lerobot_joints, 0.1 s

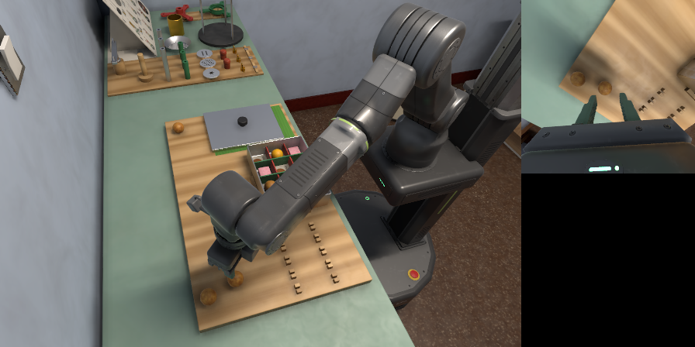R joints -28 55 54 0 72 74, 665 246 106, -1 -1 -100, -72 -70 1, 41. Torso joints 427. Base. Camera 721 536 749, -21 -61 -77, -96 28 3
{"j1.pos": -27.9, "j2.pos": 55.2, "j3.pos": 53.7, "j4.pos": -0.2, "j5.pos": 71.5, "j6.pos": 73.7, "grip.pos": 38, "t1.pos": 427.2, "forward.pos": 0.0, "left.pos": 0.0, "turn_left.pos": 0.0}

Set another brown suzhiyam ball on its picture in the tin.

{"j1.pos": -28.1, "j2.pos": 56.7, "j3.pos": 52.4, "j4.pos": -0.2, "j5.pos": 70.9, "j6.pos": 73.9, "grip.pos": 38, "t1.pos": 427.4, "forward.pos": -0.1, "left.pos": 0.0, "turn_left.pos": 0.0}
